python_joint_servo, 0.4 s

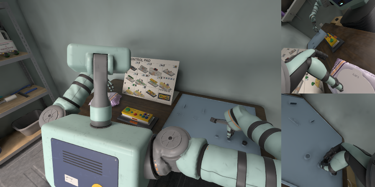R joints 123 132 -112 135 -137 64 -138, 443 -446 798, 0 0 -100, 94 -34 0, 13, tips 13 25 104, 18 50 105, 4 50 106. L joints 141 19 132 77 23 137 -22, 583 306 879, 0 0 -100, 13 99 0, 81, tips 13 10 103, 18 -89 104, 3 -90 105. Torso joints 78. Base. Camera -127 -263 1342, 78 34 -52, 35 -93 -9
right.servo_j([2.142, 2.304, -1.962, 2.364, -2.390, 1.122, -2.405])
right.gripper.move(0.013)
right.move_thumb(0.013, 0.025, 0.104)
right.move_index(0.018, 0.050, 0.105)
right.move_middle(0.004, 0.050, 0.106)
left.servo_j([2.456, 0.325, 2.307, 1.342, 0.406, 2.386, -0.382])
left.gripper.move(0.081)
left.move_thumb(0.013, 0.010, 0.103)
left.move_index(0.018, -0.089, 0.104)
left.move_middle(0.003, -0.090, 0.105)
torso.move(0.078)
base.move(0.000, 0.000, 0.000)

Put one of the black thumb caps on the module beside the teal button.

right.servo_j([2.172, 2.019, -1.821, 2.421, -2.434, 1.349, -2.210])
right.gripper.move(0.000)
right.move_thumb(0.013, 0.032, 0.103)
right.move_index(0.018, 0.047, 0.104)
right.move_middle(0.004, 0.046, 0.104)
left.servo_j([2.454, 0.325, 2.307, 1.340, 0.407, 2.386, -0.381])
